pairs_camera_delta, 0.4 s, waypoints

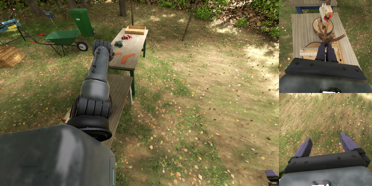R 580 387 377, 71 17 68, 27 83 -49, 94. L -436 -28 837, -39 91 11, -85 -41 32, 10. Base. Head 80 52. Camera 1704, 0 -61 -79

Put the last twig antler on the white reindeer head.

R: position x=+0 y=+0 z=+0 | L: position x=+1 y=+5 z=+5 rotation rx=+0.1 ry=-0.3 rz=-0.2 grip=-10 | base forward=+0 left=+0 turn_left=+0.0
